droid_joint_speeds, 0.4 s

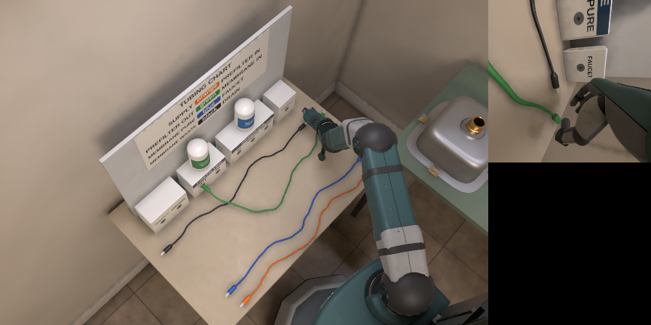R joints 29 71 87 -34 -54, 643 -344 816, 17 -65 -74, 98 20 5, 18, tips 17 24 106, 17 70 108, 7 44 74. Torso joints 733. Camera 147 403 2287, 32 -26 -91, -62 -79 1

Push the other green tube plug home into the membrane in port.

[0.01, 0.04, -0.05, 0.02, -0.01, 0.82, 0.001, 0.006, 0.000, 0.000, -0.006, 0.001, 0.000, 0.000, 0.000, 0.000]
